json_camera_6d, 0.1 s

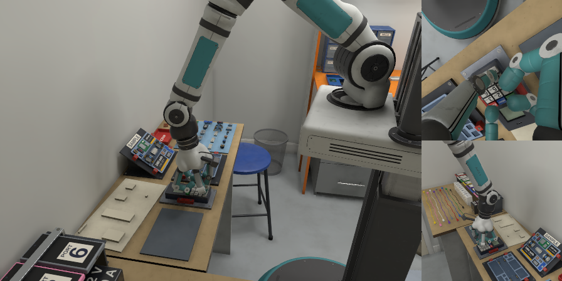R -22 143 973, 26 87 41, -95 14 29, 21, tips 0 0 147, 25 -9 109, 16 22 108, -16 22 109, -25 -9 108. Base. Camera 637, 0 -88 -47
{"arm": {"position": [-0.022, 0.143, 0.973], "rotation": [-0.198, 0.464, -0.863, -0.946, 0.139, 0.292], "gripper": 0.021, "thumb": [0.000, 0.000, 0.147], "index": [0.025, -0.009, 0.109], "middle": [0.016, 0.022, 0.108], "ring": [-0.016, 0.022, 0.109], "little": [-0.025, -0.009, 0.108]}, "base": [0.000, 0.000, 0.000]}

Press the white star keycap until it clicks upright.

{"arm": {"position": [-0.018, 0.140, 0.988], "rotation": [-0.199, 0.464, -0.863, -0.947, 0.137, 0.292], "gripper": 0.021, "thumb": [0.000, 0.000, 0.146], "index": [0.026, -0.008, 0.109], "middle": [0.016, 0.022, 0.109], "ring": [-0.016, 0.022, 0.109], "little": [-0.026, -0.009, 0.108]}, "base": [0.000, 0.000, 0.000]}
